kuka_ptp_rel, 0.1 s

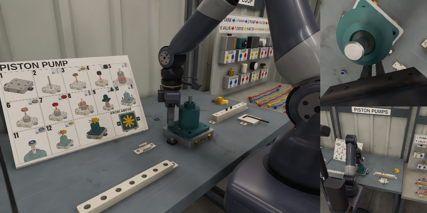R joints -8 34 101 0 45 -45, 451 54 55, 0 0 -100, -79 61 0, 13. Torso joints 524. Base. Camera -19 519 352, 70 -62 -34, -66 -75 1

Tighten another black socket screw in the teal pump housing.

PTP_REL {A1 -0.04, A2 -0.07, A3 -0.04, A4 -0.08, A5 0.14, A6 -11.51}
